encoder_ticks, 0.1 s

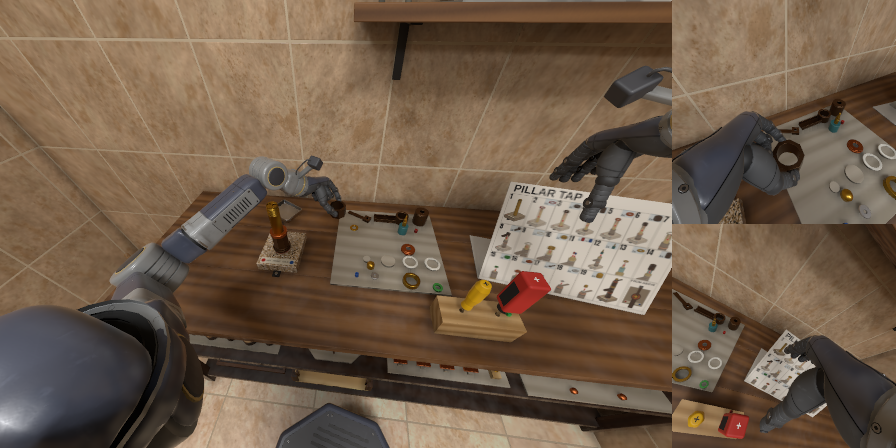R joints 47 96 -45 87 69 -105 31, 532 -260 388, 0 0 -100, 100 0 0, 96, tips 15 -12 123, 21 106 124, 4 106 125, -13 107 122, -28 104 102. L joints 52 67 -68 84 73 -59 37, 609 186 181, 3 -57 -82, -100 -5 0, 26, tips 16 -18 124, 16 -74 125, 6 -44 63, -10 -42 56, -22 -42 51. Torso joints 549. Base. Head 18 44. Camera 113 26 614, 68 22 -70, 31 -95 0
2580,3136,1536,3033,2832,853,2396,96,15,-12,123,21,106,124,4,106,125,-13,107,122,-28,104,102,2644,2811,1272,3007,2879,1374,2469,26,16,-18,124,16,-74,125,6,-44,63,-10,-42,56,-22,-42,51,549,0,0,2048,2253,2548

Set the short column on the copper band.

2581,3133,1535,3036,2831,854,2397,96,15,-12,123,21,106,124,4,106,125,-13,107,122,-28,104,102,2687,2849,1319,3005,2970,1309,2396,11,18,-41,119,18,-53,120,6,-44,62,-10,-42,56,-21,-41,51,551,0,0,2048,2253,2548
